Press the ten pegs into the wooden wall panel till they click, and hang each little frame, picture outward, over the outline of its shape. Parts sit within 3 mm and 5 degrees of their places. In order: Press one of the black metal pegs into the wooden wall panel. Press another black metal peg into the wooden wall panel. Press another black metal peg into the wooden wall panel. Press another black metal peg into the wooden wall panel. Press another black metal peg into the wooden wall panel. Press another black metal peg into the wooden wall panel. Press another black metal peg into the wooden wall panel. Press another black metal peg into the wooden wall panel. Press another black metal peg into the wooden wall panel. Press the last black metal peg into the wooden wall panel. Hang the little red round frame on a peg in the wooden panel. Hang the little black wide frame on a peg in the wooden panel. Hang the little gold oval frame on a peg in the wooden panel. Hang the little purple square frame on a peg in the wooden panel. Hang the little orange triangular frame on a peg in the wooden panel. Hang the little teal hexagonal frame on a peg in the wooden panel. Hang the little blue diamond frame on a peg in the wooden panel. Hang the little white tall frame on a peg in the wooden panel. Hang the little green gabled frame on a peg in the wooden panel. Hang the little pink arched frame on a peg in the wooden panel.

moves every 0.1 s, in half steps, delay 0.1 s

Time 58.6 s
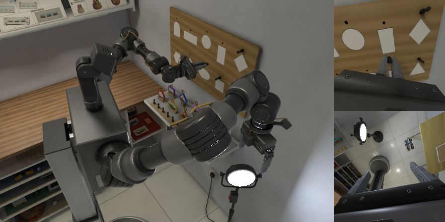C539 R570674398500600500538500407110e521607359 L550674569589495545543538418013e448642587

L521422507514498477500e546488469
L531424515514498477500e534518488
L549424525512500477500e518540504
L555440531511500480500e507554515
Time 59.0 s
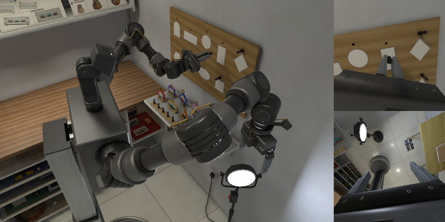C539 R570674398500600500538500407110e521607359 L555660571587479544549540422013e454643584

L547468531506500489500e502554518
L533492522e500542513
L515500511
hold
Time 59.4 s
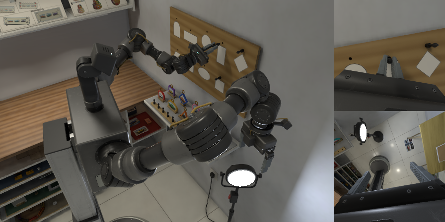C539 R570674398500600500538500407110e521607359 L563654576585472544552539424013e454651587

hold
hold
hold
hold
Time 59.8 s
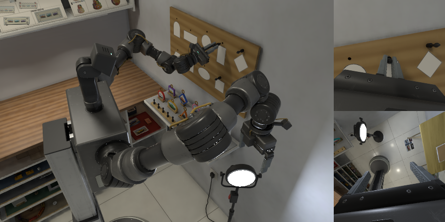C539 R570674398500600500538500407110e521607359 L563654576586472543552539424013e454651587

hold
hold
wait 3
L501498498
hold
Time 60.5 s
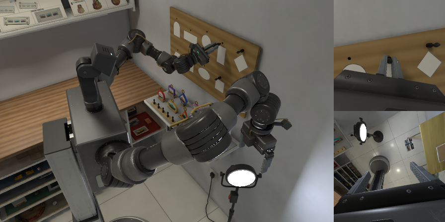C539 R570674398500600500538500407110e521607359 L563654576586472543551539424013e454651587

hold
L498500499
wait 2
L502500501
L506500502
L509500505e501516503
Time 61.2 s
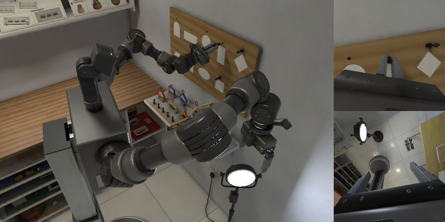C539 R570674398500600500538500407110e521607359 L564654576586472543552539424013e454651587

L510500508e501520504
L510500508e501518504
L508498507
L508500507
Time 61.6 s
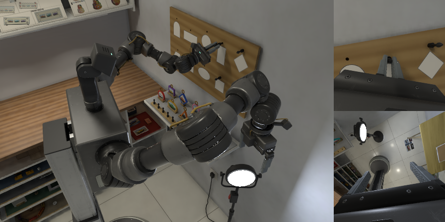C539 R570674398500600500538500407110e521607359 L566654578586472543551539424013e455655587

L509500505
L509500505
L510502508
L514502509
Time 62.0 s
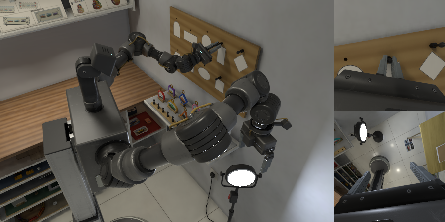C539 R569674398500600500538500407110e521607359 L567654579586472543551539424013e455655587

L515504511
L515506511
L519506513
L520508515
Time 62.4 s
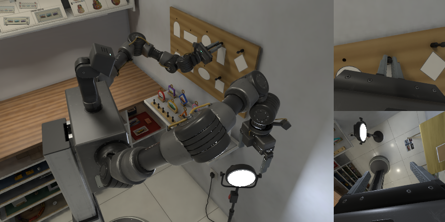C539 R569674397500600500538500407110e521607359 L568654579586471543551539424013e456656587

L522508516
L522510516
L524510517
L527510520
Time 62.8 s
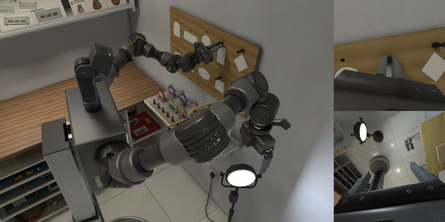C539 R568674397500600500538500407110e521607359 L569654580586471543552538423013e456657587

L530512523
L512508508499500502500
hold
hold
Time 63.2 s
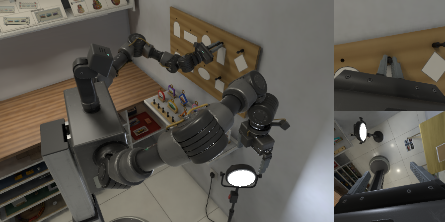C539 R569674397500600500538500407110e521607359 L569654580586471543551539423013e456657587

hold
hold
hold
L509504505
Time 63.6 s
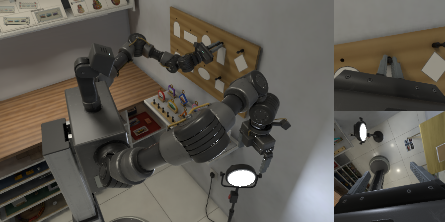C539 R569674397500600500538500407110e521607359 L569654580586471543551538423013e456657587

L505502504
L504502501
hold
hold
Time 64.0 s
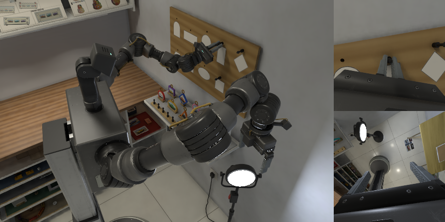C539 R569674398500600500538500407110e521607359 L569654580586471543551539423013e456657587

L502500501500500500500
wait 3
L500500500
hold
hold
